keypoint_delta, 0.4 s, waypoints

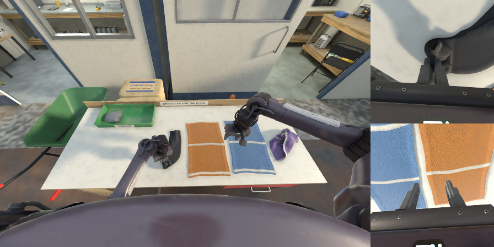R 254 608 334, 0 100 9, -100 -1 4, 50. L -145 768 263, -12 99 -8, 85 15 51, 8. Base. Head 0 54. Camera 1639, 0 81 58, 100 0 0

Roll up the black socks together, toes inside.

R500500500 L542514531449490467460480472 B500500500
